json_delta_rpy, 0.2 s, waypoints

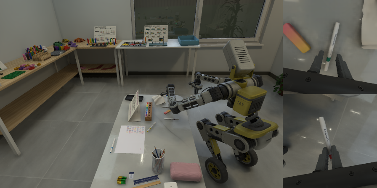R 500 -50 53, 0 0 -100, 100 2 0, 10. L 470 301 24, 0 0 -100, 84 -54 0, 33. Base. Camera -654 1092 919, 80 -35 -49, -42 -91 -4

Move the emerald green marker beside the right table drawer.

{"right": {"position": {"x": -0.2, "y": -0.2, "z": 0.2}, "rotation": {"roll": 0.0, "pitch": -0.1, "yaw": -0.2}, "grip": 0.00}, "left": {"position": {"x": 0.3, "y": 0.3, "z": -8.3}, "rotation": {"roll": 0.3, "pitch": 0.2, "yaw": 0.0}}, "base": {"forward": -0.3, "left": 0.0, "turn_left": 0.0}}
